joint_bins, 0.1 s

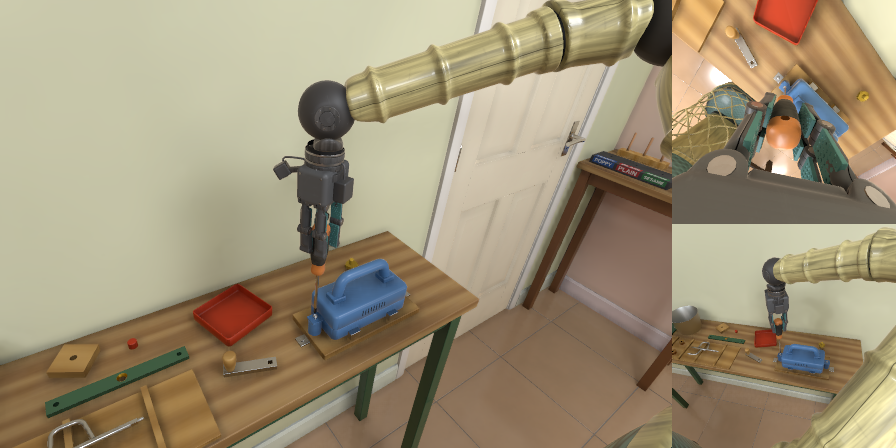R joints 138 37 46 113 -57 -69 31, 657 -156 1109, -2 1 -100, 40 -92 -2, 32. Torso joints 645. Base. Camera 191 196 1514, 65 -54 -53, -60 -80 7

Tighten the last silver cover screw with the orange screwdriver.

124 129 133 127 125 124 90 53 128 128 128 128
